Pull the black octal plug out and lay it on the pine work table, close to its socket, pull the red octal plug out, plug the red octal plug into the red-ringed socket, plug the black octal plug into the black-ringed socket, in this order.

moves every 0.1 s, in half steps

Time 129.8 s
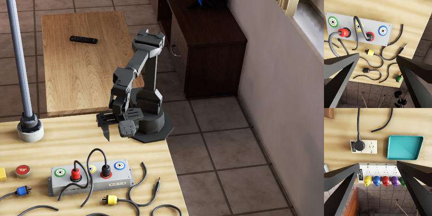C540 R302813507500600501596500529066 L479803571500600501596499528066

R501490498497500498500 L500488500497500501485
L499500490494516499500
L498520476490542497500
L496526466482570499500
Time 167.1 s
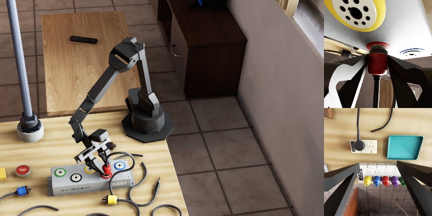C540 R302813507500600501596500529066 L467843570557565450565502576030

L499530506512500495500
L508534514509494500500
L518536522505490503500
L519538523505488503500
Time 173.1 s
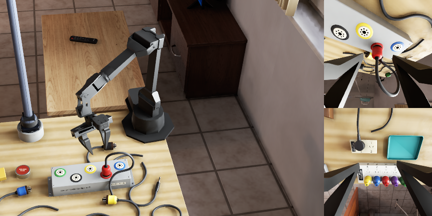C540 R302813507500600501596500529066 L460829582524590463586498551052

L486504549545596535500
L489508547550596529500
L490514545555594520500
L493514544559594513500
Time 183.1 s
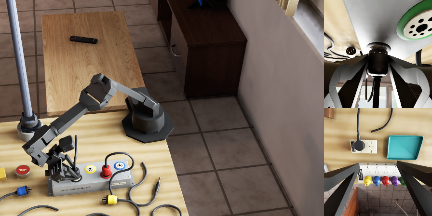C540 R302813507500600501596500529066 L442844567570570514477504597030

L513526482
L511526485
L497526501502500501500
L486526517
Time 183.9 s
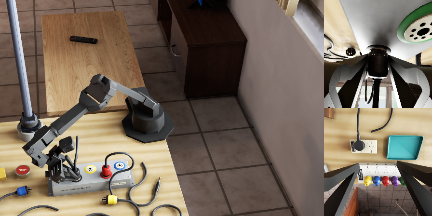C540 R302813507500600501596500529066 L442845567570570513477504597030

L497522501508502502500
hold
hold
L497508498501500503500
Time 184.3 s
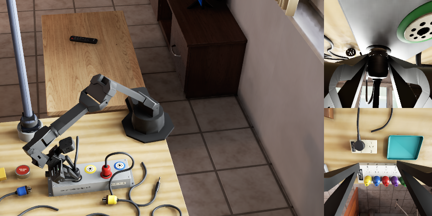C540 R302813507500600501596500529066 L442845567570570514478503598030

L498494496496500502510
L496480495494500503509
L494466494494500506500
L496444495496500516500
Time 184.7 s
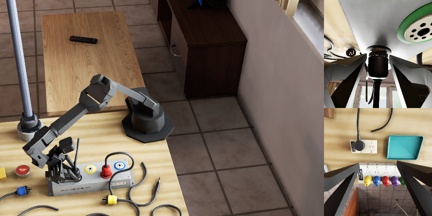C540 R302813507500600501596500529066 L442845567570570514478503597039

L496420495496500528500
L497402494494500535500
L499396493487500539496
L500416496488500530500
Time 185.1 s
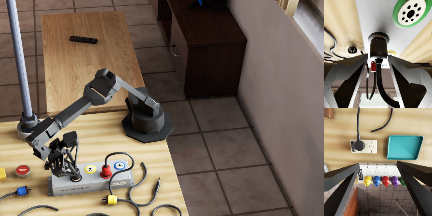C540 R302813507500600501596500529066 L441838567562577514478500598035

L500438496491500520484
L501460498
L501474498
L501476498494500506500
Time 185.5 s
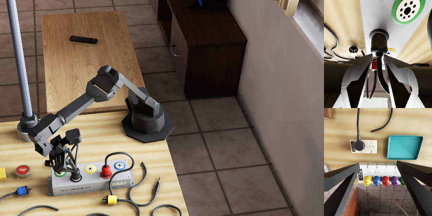C540 R302813507500600501596500529066 L441835567557581513478500598020

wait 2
L499492502496500502500
L497512505497500501495
L489530515502502501500
L483544522506502501500
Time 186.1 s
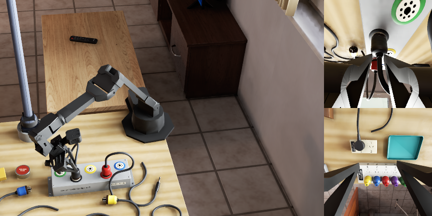C540 R302813507500600501596500529066 L442835567557581512478501598020

L480546523510502503500
L481548521
L493546508507500499500
L499482497496500502510
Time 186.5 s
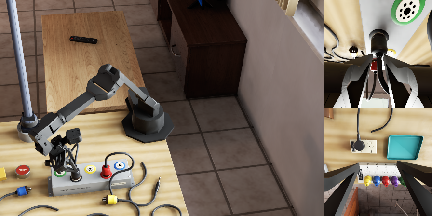C540 R302813507500600501596500529066 L441836567557582512478501598019

hold
L497480501498500503497
L496482502498500503500
hold
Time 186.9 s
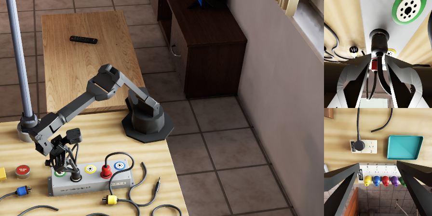C540 R302813507500600501596500529066 L442835567557581512478501598020

hold
L499470506496496502500
L499462513496494502493
L499460513
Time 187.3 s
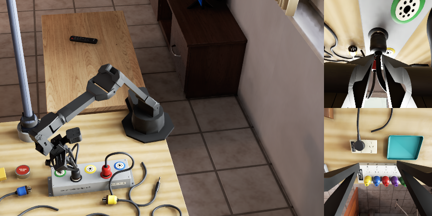C540 R302813507500600501596500529066 L442835568558581513476501597013

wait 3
L494484506500500504500
L495504504501500503500
L498518499
L502528492503500502500
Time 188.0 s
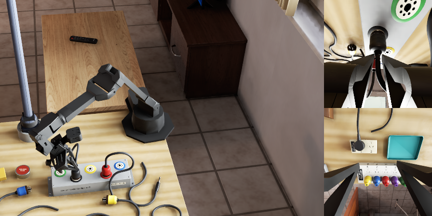C540 R302813507500600501596500529066 L442835568558581513475502597013

L502530492
L500532496506502501497
L490534510509502500509
L477536524511504501490
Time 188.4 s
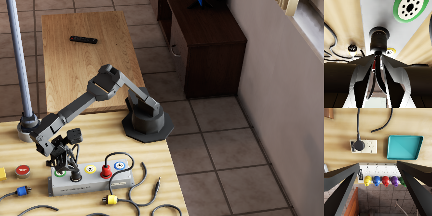C540 R302813507500600501596500529066 L443836567557581513476501597012

L474536526
L478536522
L491536508507502499500
L502534497505500498500
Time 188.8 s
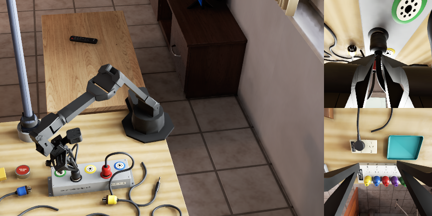C540 R302813507500600501596500529066 L442836568557581513476501597011

L504534493
L502534497
L490536510507500499500
L478536522509502500500
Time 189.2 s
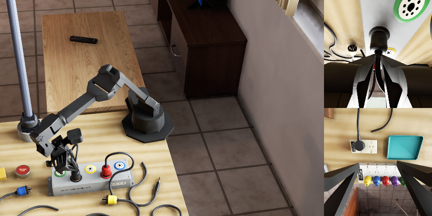C540 R302813507500600501596500529066 L443836567558581514476501597009

L480536519
L484536512507502499510
L485536510507502499504
hold
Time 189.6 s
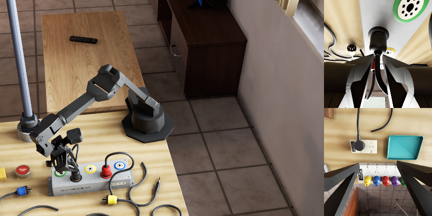C540 R302813507500600501596500529066 L443836568558580514475501597014

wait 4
L493496505501502503500
L495464502496500507516
L489450499491500520500
L481442496489500535528
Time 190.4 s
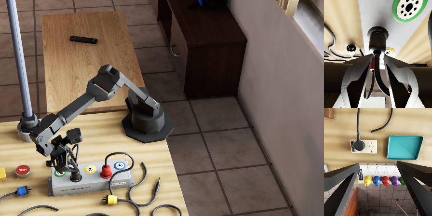C540 R302813507500600501596500529066 L442836568557581515475500597024

L472428489481500554500
L464416486476500567523
L450398483472500578500
L437380481470502584515
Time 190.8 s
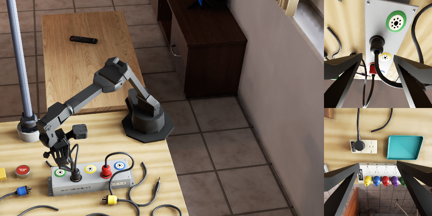C540 R302813507500600501596500529066 L437830567532594508475500597056

L434370479471502580500
L440372480472502569500
L459396488480500548500
hold
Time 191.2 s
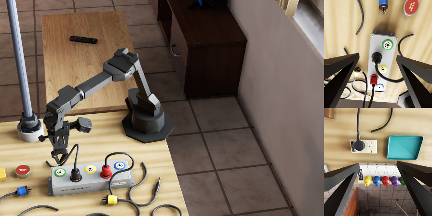C540 R302813507500600501596500529066 L428818564501600499475501597066

L490438494487500518500
L496448495
hold
hold
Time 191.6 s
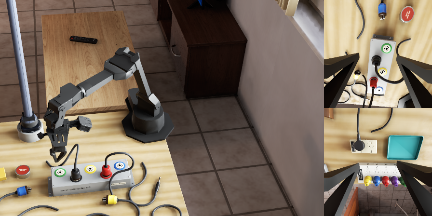C540 R302813507500600501596500529066 L426816563494600497475501597066

hold
hold
hold
hold
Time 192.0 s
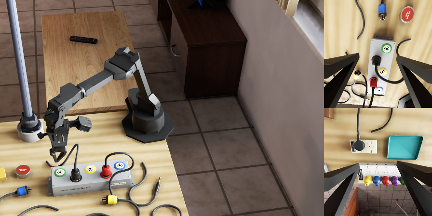C540 R302813507500600501596500529066 L426816563494600497475501597066

hold
hold
